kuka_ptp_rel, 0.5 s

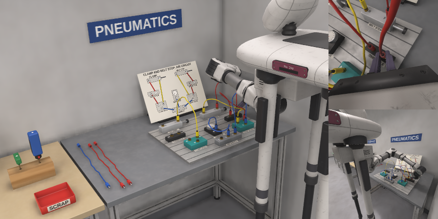R joints -4 104 112 106 107 98 36, 693 -241 69, 48 44 -76, 68 -74 0, 14. Torso joints 677. Base. Camera -708 1072 892, 79 -47 -39, -53 -85 -6

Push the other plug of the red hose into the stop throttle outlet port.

PTP_REL {A1 0.27, A2 -0.64, A3 0.74, A4 -0.38, A5 0.58, A6 -0.47, A7 -0.23}
GRIP(0.4)
